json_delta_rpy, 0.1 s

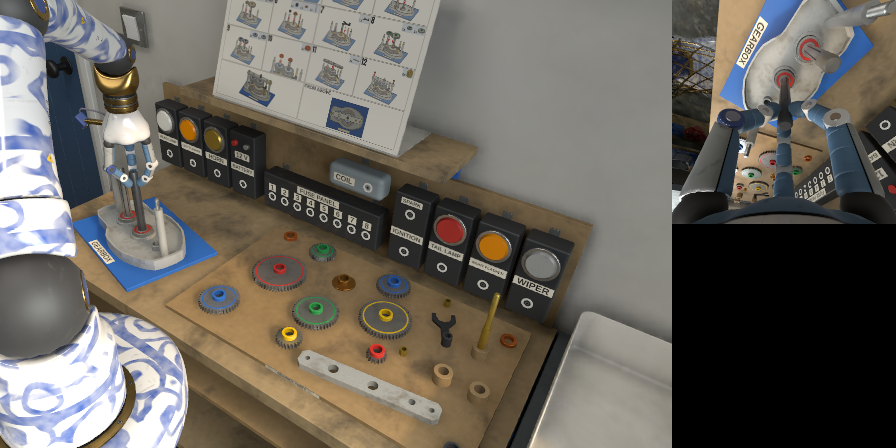R 454 356 158, 0 -1 -100, 99 -12 0, 11, tips 0 -13 146, 13 7 146, -11 6 146. Base. Camera -122 -467 685, 72 43 -55, 54 -84 7

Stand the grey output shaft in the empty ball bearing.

{"arm": {"position": {"x": -0.2, "y": -0.3, "z": -2.5}, "grip": 0.00}}
